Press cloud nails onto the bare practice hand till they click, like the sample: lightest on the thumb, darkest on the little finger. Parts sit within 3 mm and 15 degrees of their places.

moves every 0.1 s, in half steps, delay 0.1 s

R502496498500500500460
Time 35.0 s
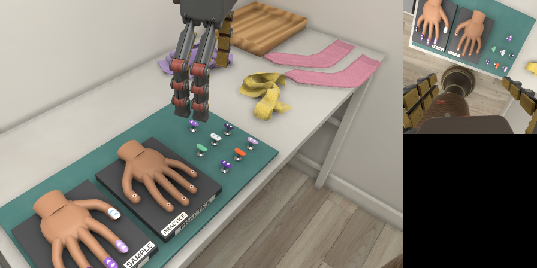C543 R504569351500600500533500594132e568445289

R502502504500502500460
R504510514500504500460
R507522528500506500500
R509534540500508500500
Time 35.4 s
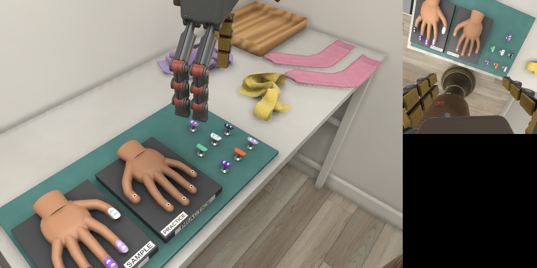C543 R504571353501600500535500594132e567446290

R511546554500512500460
R512556568502514502460
R514562574502516502460
R516564574502518500460
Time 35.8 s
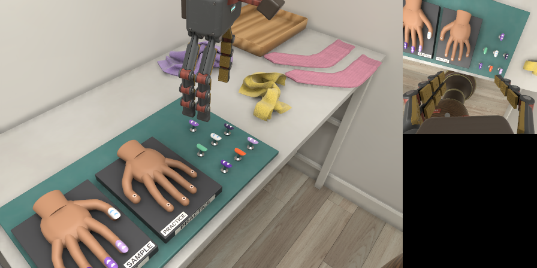C543 R506582365500600499543501590102e562450300

R516566572502518500460
R514570570502516500460
R514572566502516500460
R512574564504516500463
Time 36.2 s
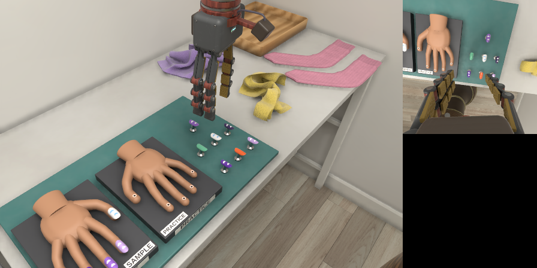C543 R509597381500600499554501584065e556459314

R510572556504516500500
R509570544502514500500
R507560532502512502500
R505552520502510502500
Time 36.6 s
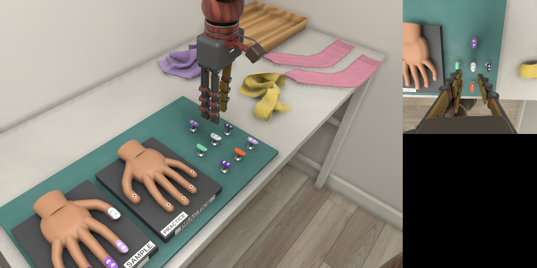C543 R511613392501600499563501578033e552470327

R504538508502508500500
R502526502502506500500
R500512500
hold
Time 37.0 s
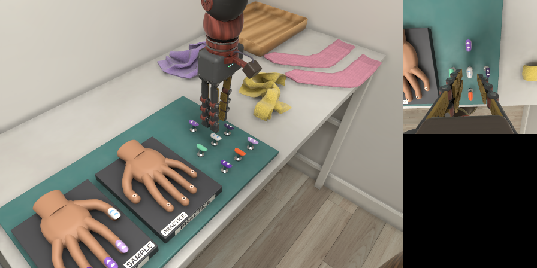C543 R511621395500600499567500574033e550476332

R502498498
hold
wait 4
R502494496
R502492494
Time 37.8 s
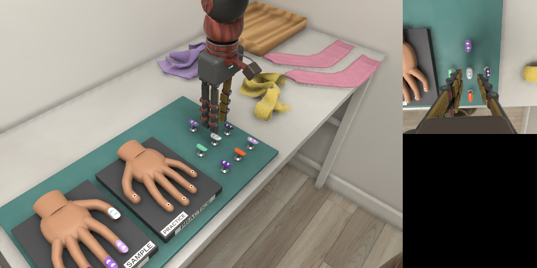C543 R511621395500600500567500574033e550476333

hold
hold
hold
R500508500500500500492
R500518498
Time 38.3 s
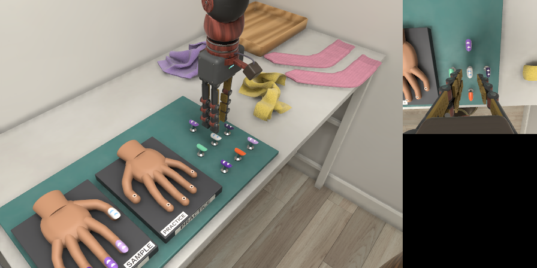C543 R511621394500600500567500574033e550476332

R500532498
R498536498
R500532498
R500524498502500500500
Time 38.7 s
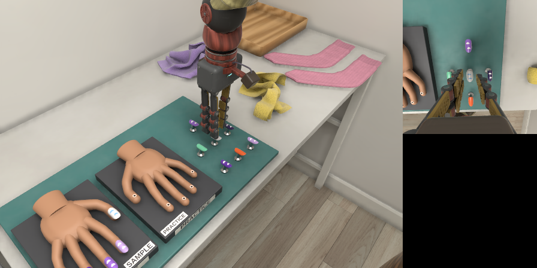C543 R511627395500600499567500574025e548480335

R502512498
R502506496
hold
R500500498
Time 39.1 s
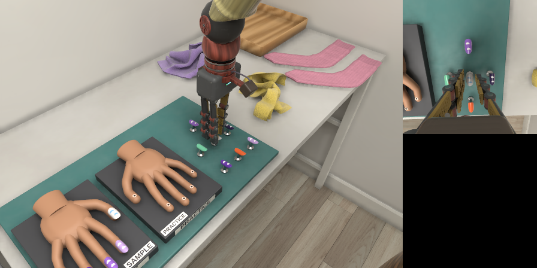C543 R511631395500600500567500574025e547482336

R500498498500500500475
hold
hold
hold
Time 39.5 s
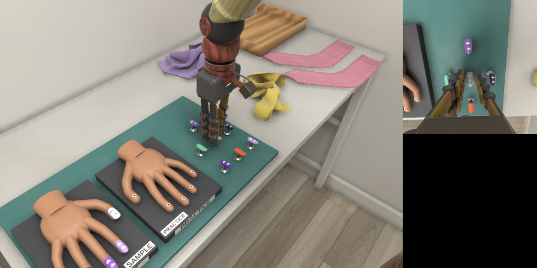C543 R511632395500600500567500574025e547482336

hold
hold
hold
hold
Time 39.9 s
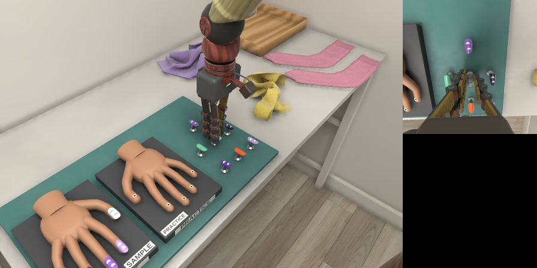C543 R511632394500600500567500574016e547482336

hold
hold
R502484498
R500470496
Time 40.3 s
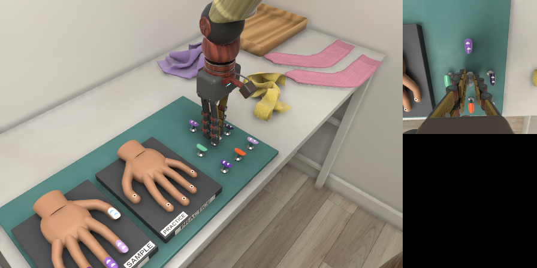C543 R511632395500600500567500574016e547482336

R492452490
R481442477
R459450455
R440464436
